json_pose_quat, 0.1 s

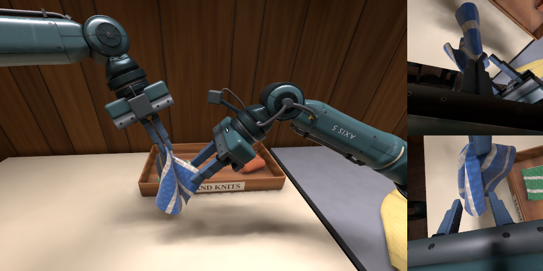R 396 -10 982, 1 71 -71, 100 -2 0, 46. L 422 56 1027, -11 -38 -92, 32 -89 33, 3. Base. Camera 120 -6 1211, 88 -6 -47, -7 -100 0
{"right": {"position": [0.396, -0.010, 0.982], "rotation": [0.269, -0.659, -0.648, -0.272], "gripper": 0.046}, "left": {"position": [0.422, 0.056, 1.027], "rotation": [0.184, 0.967, 0.151, -0.087], "gripper": 0.003}, "base": [0.000, 0.000, 0.000]}

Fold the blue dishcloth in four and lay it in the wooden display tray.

{"right": {"position": [0.396, -0.011, 0.982], "rotation": [0.270, -0.660, -0.647, -0.271]}, "left": {"gripper": 0.004}}
